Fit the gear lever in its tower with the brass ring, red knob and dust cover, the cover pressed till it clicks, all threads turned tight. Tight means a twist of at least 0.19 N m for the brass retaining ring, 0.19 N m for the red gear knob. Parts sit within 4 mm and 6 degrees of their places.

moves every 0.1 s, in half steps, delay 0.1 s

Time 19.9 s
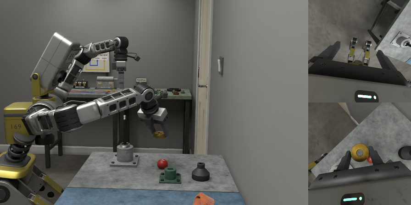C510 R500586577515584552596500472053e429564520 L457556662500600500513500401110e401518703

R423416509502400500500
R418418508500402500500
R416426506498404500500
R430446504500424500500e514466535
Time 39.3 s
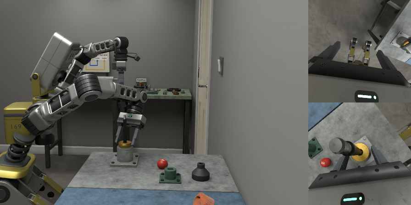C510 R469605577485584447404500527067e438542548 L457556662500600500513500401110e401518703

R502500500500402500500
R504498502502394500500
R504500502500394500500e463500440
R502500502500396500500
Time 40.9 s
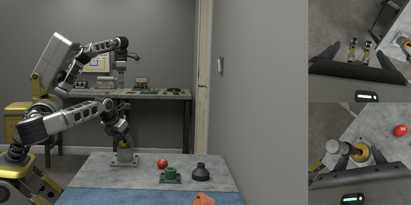C510 R470605578528584547586500448067e404571504 L457556662500600500513500401110e401518703

R496500502498404500500
R496500502498398500500
R496500500500394500500
R496500500502392498500
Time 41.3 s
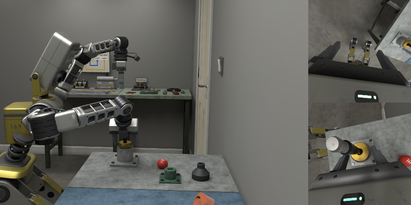C510 R469605579488584553598501521067e418566511 L457556662500600500513500401110e401518703

R498500500502402498500e574476562
R498502498500420500500
R500500498500444500481
R500500500500470500500
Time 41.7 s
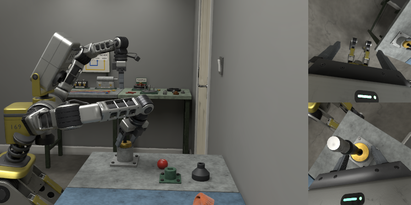C510 R469605578456583533560500580055e431563523 L457556662500600500513500401110e401519703

R500500500500502498500
R500500500500534498500
R500500500500564500500e452502455
R502500500500588500492
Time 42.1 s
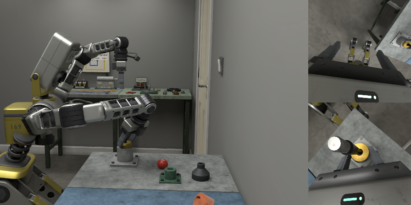C510 R469605578462584539571500571054e427563518 L457556662500600500513500401110e401518703

R502500500500602500500
R502500500500606500500
R504500500500604500500
R504500500500600500500
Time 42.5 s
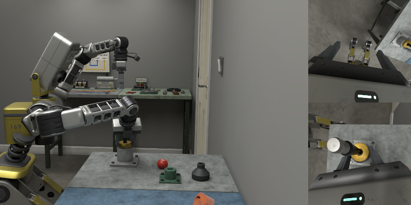C510 R469605579499584554600500502054e410569506 L457556662500600500513500401110e401518703

R502500498502596500500
R502500498502590500500
R502500498500588500500e485498494
R502500498500588500500
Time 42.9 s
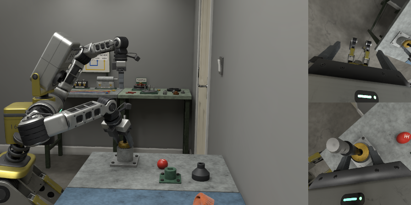C510 R470605579539584538571500429054e403572503 L457556662500600500513500401110e401518703

R502500498500586500500
R502500498500586500500e539450524
R502500496500590502500
R500500496500592502500
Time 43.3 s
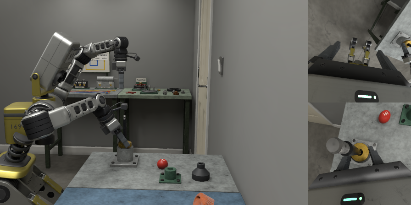C510 R470605578553584511521500402054e411562509 L457556662500600500513500401110e401518703

R500500496500598500500e573422576
R500500496500604500500
R500500496500608500500e570440596
R498500496500608500500
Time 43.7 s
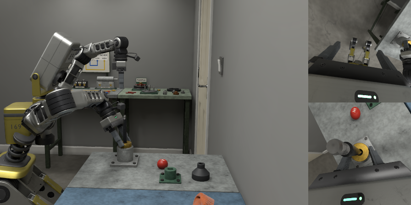C510 R470606577546584472447500415054e427547527 L457556662500600500513500401110e401518703

R498500496500606500500
R498500496500606500500e541488572
R498502498498604500500e528484563
R498500498498598500500e519484554
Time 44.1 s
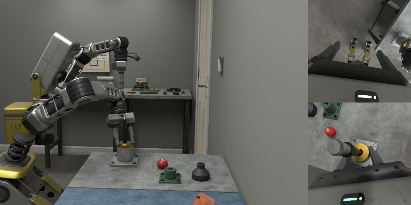C510 R470606577511584447402500480054e436543543 L457556662500600500513500401110e401518703

R498500498500584500500
R498500500502570500500
R498502500502548500500
R500502502500530498500
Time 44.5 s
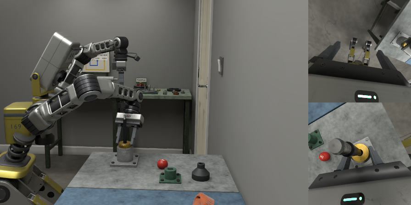C510 R469606577479584449407499537054e439543548 L457556662500600500513500401110e401518703

R500502500500516500500
hold
hold
R500500500500502500521
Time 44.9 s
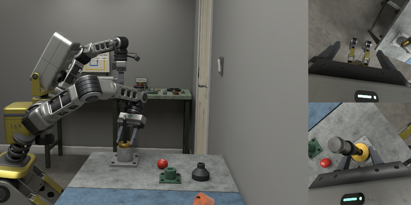C510 R469606577475584451411500545054e439543549 L457556662500600500513500401110e401518703

hold
hold
hold
R503496508e499492510
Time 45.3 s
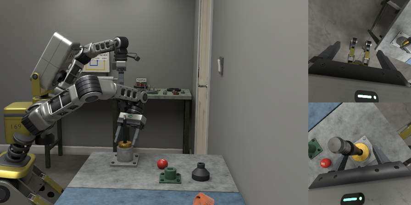C510 R469606577475584451411500545075e439543549 L457556662500600500513500401110e401518703

R511488523e500482532
R536478532498492500494e507484556
R574468528492474503500e519498572
R599466506488454503494e522510568
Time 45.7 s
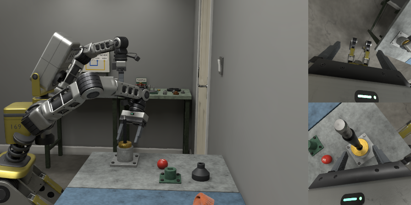C510 R475602582477583449409500541069e441541560 L457556662500600500513500401110e401518703

R610474473486438504500e513510539
R610482445484430502494
R607488433486426498500
R602494427490424497495
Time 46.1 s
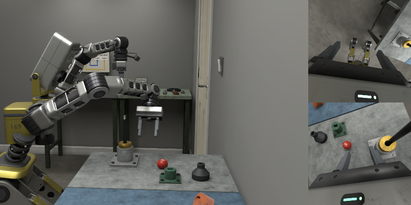C510 R499597575503576436400500495057e443543563 L457556662500600500513500401110e401518703

R600496424492424497500e490518419
R598498422494424497500e492544396
R595502420498424496500e483548393
R593502419500426496500e475540408
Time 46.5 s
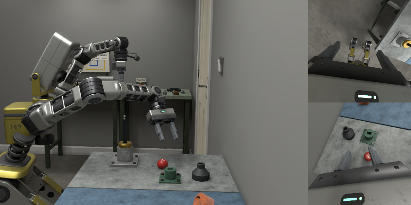C510 R520596559539573444418499442052e441550544 L457556662500600500513500401110e401518703

R589506419500428498500
R578512428500438498500
R560516443500460496500
R540516463500480496500
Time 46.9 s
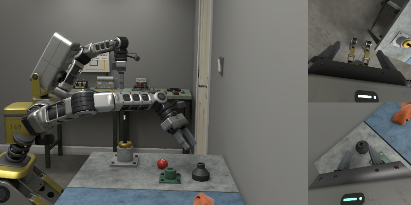C510 R540598541562572470456500410052e438558533 L457556662500600500513500401110e401518703

R520512482
R507506495500498500500
hold
R500502500
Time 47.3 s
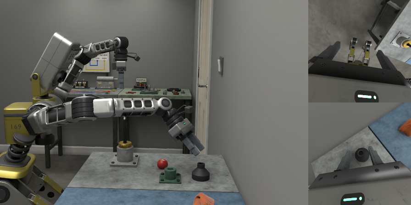C510 R542600539563572472459500409052e439560533 L457556662500600500513500401110e401518703

hold
hold
hold
R508514497
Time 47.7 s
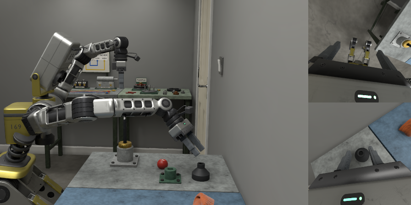C510 R542600539563572472459500409052e439560533 L457556662500600500513500401110e401518703

R515532494
R514542496
R506540497
R502534498
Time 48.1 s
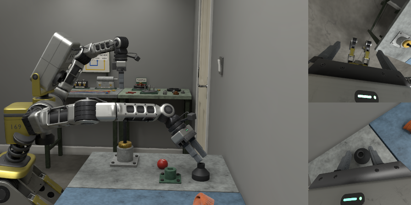C510 R545608538563572472459500409052e441563534 L457556662500600500513500401110e401518703

R502528498500500500460
R500516500500496500460
R500504500500494500463
hold
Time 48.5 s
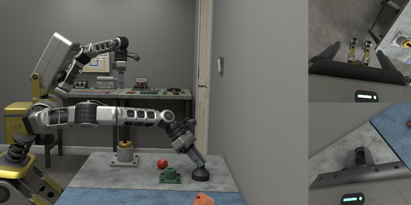C510 R545612538564572473461500408027e441565533 L457556662500600500513500401110e401518703

hold
hold
R498482502
R493458505
R466434518500502500500
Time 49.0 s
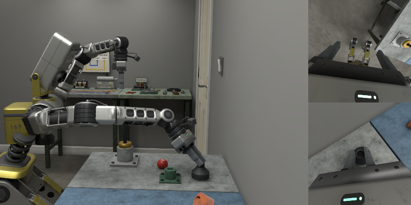C510 R544608538564572473462500408026e440563533 L457556662500600500513500401110e401518703

R439422531500506500500e461448474
R424416539500508500500
R417420544500510500500
R413424545500510500500
